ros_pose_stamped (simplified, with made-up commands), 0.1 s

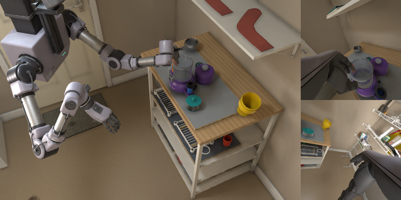R 447 -261 365, 0 0 -100, 100 0 0, 96, tips 15 -12 123, 26 105 124, 5 106 125, -16 106 122, -40 102 103. L 646 319 304, 27 11 -96, 33 -95 -1, 31, tips 15 -24 124, 23 -70 125, 5 -70 125, -13 -70 121, -33 -71 110. Base. Camera 932 -983 1464, -22 62 -75, 96 29 -4
right_pose: {position: {x: 0.4474, y: -0.2608, z: 0.3647}, orientation: {x: -0.707, y: -0.707, z: -0.001, w: 0.000}}
right_gripper: {position: 0.0960}
right_thumb: {thumb_x: 0.0150, thumb_y: -0.0120, thumb_z: 0.1231}
right_index: {index_x: 0.0259, index_y: 0.1054, index_z: 0.1244}
right_middle: {middle_x: 0.0050, middle_y: 0.1063, middle_z: 0.1253}
right_ring: {ring_x: -0.0161, ring_y: 0.1062, ring_z: 0.1217}
right_little: {little_x: -0.0397, little_y: 0.1020, little_z: 0.1032}
left_pose: {position: {x: 0.6457, y: 0.3188, z: 0.3036}, orientation: {x: -0.976, y: -0.162, z: -0.144, w: 0.031}}
left_gripper: {position: 0.0311}
left_thumb: {thumb_x: 0.0147, thumb_y: -0.0238, thumb_z: 0.1242}
left_index: {index_x: 0.0225, index_y: -0.0699, index_z: 0.1250}
left_middle: {middle_x: 0.0050, middle_y: -0.0699, middle_z: 0.1253}
left_ring: {ring_x: -0.0128, ring_y: -0.0702, ring_z: 0.1215}
left_little: {little_x: -0.0330, little_y: -0.0708, little_z: 0.1096}
base: {forward: 0.0000, left: 0.0000, turn_left: 0.000}

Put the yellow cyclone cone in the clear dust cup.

right_pose: {position: {x: 0.4488, y: -0.2605, z: 0.3653}, orientation: {x: -0.707, y: -0.707, z: -0.001, w: 0.000}}
left_pose: {position: {x: 0.6473, y: 0.3192, z: 0.3045}, orientation: {x: -0.976, y: -0.162, z: -0.144, w: 0.031}}
left_gripper: {position: 0.0310}
left_thumb: {thumb_x: 0.0148, thumb_y: -0.0238, thumb_z: 0.1242}
left_index: {index_x: 0.0224, index_y: -0.0700, index_z: 0.1250}
left_middle: {middle_x: 0.0050, middle_y: -0.0700, middle_z: 0.1253}
left_ring: {ring_x: -0.0133, ring_y: -0.0700, ring_z: 0.1213}
left_little: {little_x: -0.0327, little_y: -0.0709, little_z: 0.1096}
base: {forward: 0.0280, left: 0.0104, turn_left: -0.029}
